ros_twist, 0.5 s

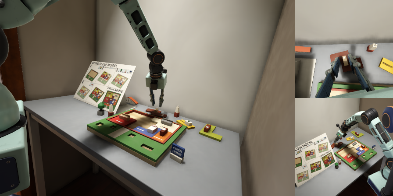R 668 160 72, 41 22 -89, 49 -87 1, 32. Base. Camera 109 -352 283, 66 71 -24, 74 -66 10

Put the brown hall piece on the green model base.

twist: {linear: {x: -0.001, y: -0.001, z: -0.062}, angular: {x: 0.02, y: -0.01, z: -0.02}}
gripper: {position: 0.032}
cmd_vel: {linear: {x: 0.000, y: 0.000}, angular: {z: 0.000}}
